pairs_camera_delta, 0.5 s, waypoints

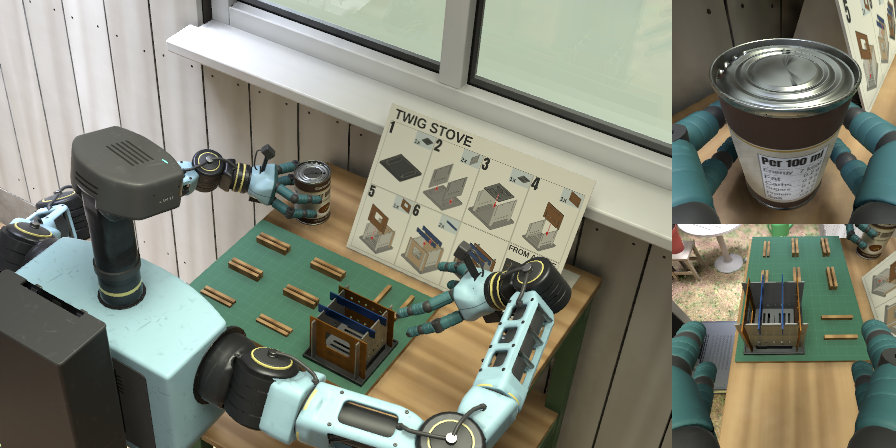R 153 121 1721, -69 13 71, 56 -54 64, 112, tips 19 -66 131, 19 66 131, -19 65 131, -19 -66 131. L -47 -62 2153, 96 20 20, 2 65 -76, 64, tips 19 40 131, 19 -40 131, -19 -42 131, -19 42 131. Base. Camera 1415, 2 -76 -65

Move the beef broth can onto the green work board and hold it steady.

R: position x=+12 y=+8 z=+11 rotation rx=-9.6 ry=+18.8 rz=+8.9 grip=-34 thumb thumb_x=+0 thumb_y=+22 thumb_z=-1 index index_x=+0 index_y=-20 index_z=+0 middle middle_x=+0 middle_y=-20 middle_z=-1 ring ring_x=+0 ring_y=+20 ring_z=+0 | L: position x=-7 y=-15 z=-39 rotation rx=-0.1 ry=+0.0 rz=+0.0 grip=-15 thumb thumb_x=+0 thumb_y=-11 thumb_z=-1 index index_x=+0 index_y=+17 index_z=-2 middle middle_x=+0 middle_y=+18 middle_z=-2 ring ring_x=+0 ring_y=-18 ring_z=-1 | base forward=+1 left=+1 turn_left=+0.0
